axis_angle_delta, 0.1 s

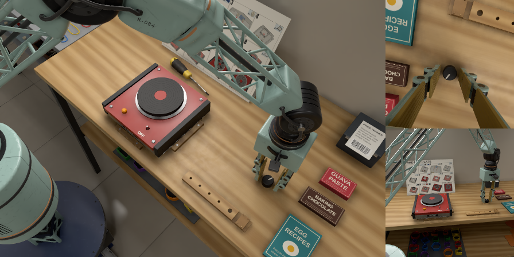R -135 -852 30, 0 0 -100, 66 75 0, 47. Base. Camera -534 -585 947, 54 -6 -84, -12 -99 0

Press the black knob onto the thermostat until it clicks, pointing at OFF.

position: 0.0 0.1 0.0; rotation: -1.00 0.10 0.00 0.2
base: 0.0 0.0 0.0
